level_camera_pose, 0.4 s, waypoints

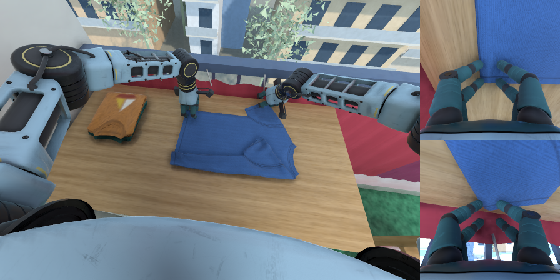R 240 537 498, -8 87 49, -99 0 -16, 21, tips 19 -19 130, 19 18 131, -19 18 131, -19 -19 131. L -78 545 448, 0 100 0, -14 0 -99, 21, tips 19 19 131, 19 -19 131, -19 -19 131, -19 18 131. Base. Head 8 60. Camera 561, 0 87 50, 100 0 0
R560634374492587549401500484021t500500500i500500500m500500500r500500500 L481636362500600500486500401021t500500500i500500500m500500500r500500500 B500500500 E500500

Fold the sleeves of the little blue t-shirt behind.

R559635374493587549401500484010t499507501i500495500m500495500r500505500 L480637361500600500486500401011t500495500i500505500m500505500r500495500
